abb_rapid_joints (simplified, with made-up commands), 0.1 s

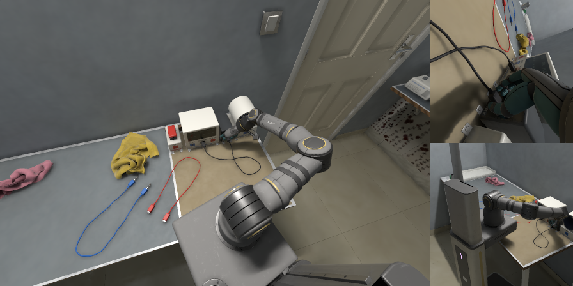R joints 91 83 67 91 141 -50 70, 444 -219 45, 32 -8 -94, 24 97 0, 27, tips 15 20 104, 18 60 106, 3 60 106. Torso joints 569. Base. Head -30 54. Camera 2 121 771, 51 -29 -81, -50 -86 0
MoveAbsJ [91.1,83.5,66.5,91.0,141.2,-50.0,70.1], v10, fine, tool0;
g_MoveTo 26.8;
Set_thumb [14.9,20.4,104.0];
Set_index [18.2,59.5,106.2];
Set_middle [3.2,60.0,105.7];
Set_torso [568.9];
Set_base [0.0,0.0,0.0];
Set_head [-30.3,54.2];

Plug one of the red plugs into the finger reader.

g_MoveTo 28.7;
Set_thumb [13.4,18.6,104.5];
Set_index [17.6,60.0,105.2];
Set_head [-30.1,54.2];
